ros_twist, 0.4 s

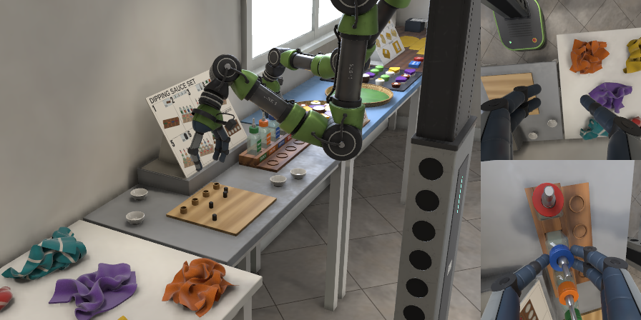R 622 -420 143, -16 2 -99, -98 8 16, 30, tips 0 -24 146, 12 23 146, -12 22 146. L 388 398 313, 0 0 -100, 17 99 0, 59, tips 0 38 145, 12 -38 146, -12 -38 146. Base. Camera -435 1652 968, 46 -79 -40, -87 -50 -1

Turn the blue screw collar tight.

right_twist: {linear: {x: -0.003, y: 0.004, z: -0.001}, angular: {x: -0.01, y: 0.00, z: 2.03}}
right_gripper: {position: 0.037}
right_thumb: {thumb_x: 0.000, thumb_y: -0.011, thumb_z: -0.001}
right_index: {index_x: 0.000, index_y: 0.008, index_z: 0.000}
right_middle: {middle_x: 0.000, middle_y: 0.011, middle_z: 0.001}
left_twist: {linear: {x: 0.000, y: 0.000, z: 0.000}, angular: {x: 0.00, y: 0.00, z: 0.00}}
left_gripper: {position: 0.059}
left_thumb: {thumb_x: 0.000, thumb_y: 0.000, thumb_z: 0.000}
left_index: {index_x: 0.000, index_y: 0.000, index_z: 0.000}
left_middle: {middle_x: 0.000, middle_y: 0.000, middle_z: 0.000}
cmd_vel: {linear: {x: 0.000, y: 0.000}, angular: {z: 0.000}}
